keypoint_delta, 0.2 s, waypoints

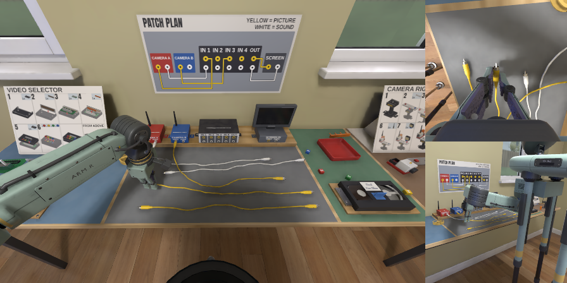R -216 494 349, -6 99 10, 11 -9 99, 11. Base. Head 0 41. Camera 552, 0 66 76, 100 0 0

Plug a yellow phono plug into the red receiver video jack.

R499488504483497529489495519 B500500500
